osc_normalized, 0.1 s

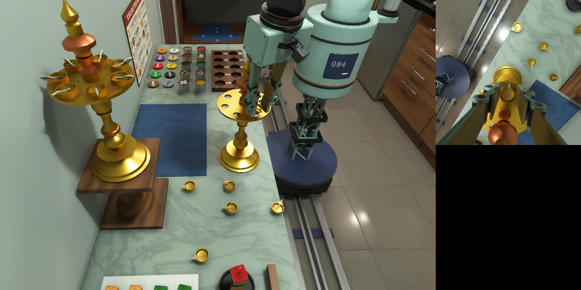R 593 -433 284, -13 -6 -99, 43 -90 0, 34. Camera 1197 -564 726, -71 2 -70, 3 100 1

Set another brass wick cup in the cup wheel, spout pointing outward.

[0.002, 0.001, -0.016, 0.000, 0.000, 0.000, 1.00]
